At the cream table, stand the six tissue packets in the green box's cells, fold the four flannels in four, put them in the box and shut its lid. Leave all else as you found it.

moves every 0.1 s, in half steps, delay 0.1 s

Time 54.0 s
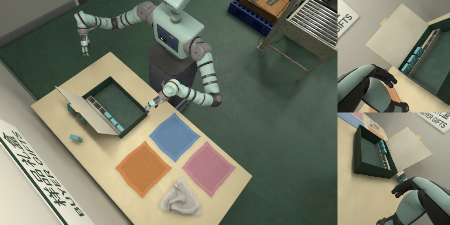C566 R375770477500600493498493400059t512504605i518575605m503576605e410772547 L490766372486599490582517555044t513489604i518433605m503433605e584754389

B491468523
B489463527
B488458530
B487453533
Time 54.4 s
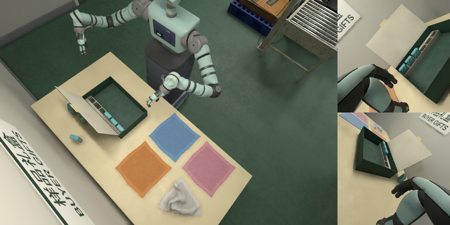C566 R370770478500600493504493400059t512504605i518575605m503576605e402772550 L491766381486599489578517560044t513489604i518433605m503433605e584754403

B486449535
B485446538
B484443541
B483440543
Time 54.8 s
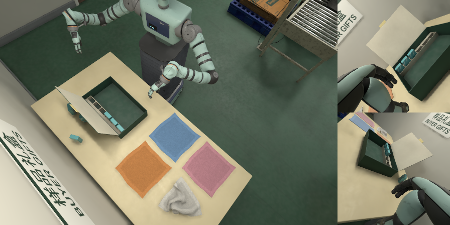C566 R360770481501600493516493402059t512504605i518575605m503576605e379772557 L492765400488598488570517569044t513489604i518433605m503433605e581754436

B482437544
B482434546
B482432547
B482431548
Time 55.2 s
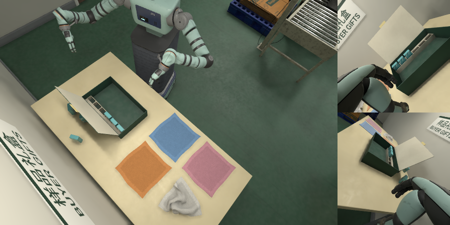C566 R350770482502600494528493404059t512504605i518575605m503576605e363772560 L491765418489598486561517577044t513489604i518433605m503433605e576754461

B482431548
B481430549
B481430549
B482431549
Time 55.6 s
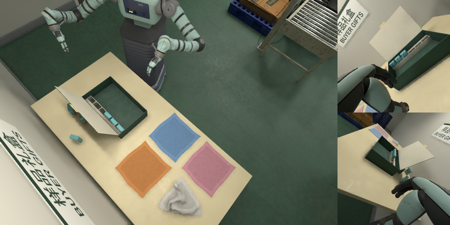C566 R336770482503600494542493410059t512504605i518575605m503576605e338772560 L485765439492599485549517585044t513489604i518433605m503433605e563754495

B482432548
B482433547
B483435545
B483438544
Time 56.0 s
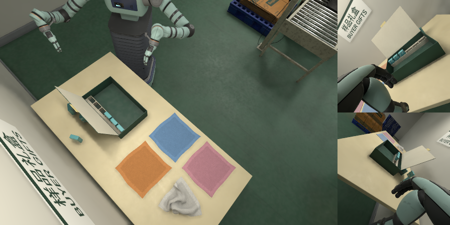C566 R324770480504600495555493417059t512504605i518575605m503576605e314772557 L478765460494598484536517592044t513489604i518433605m503433605e546754526

B484440542
B485444539
B485447537
B486451535
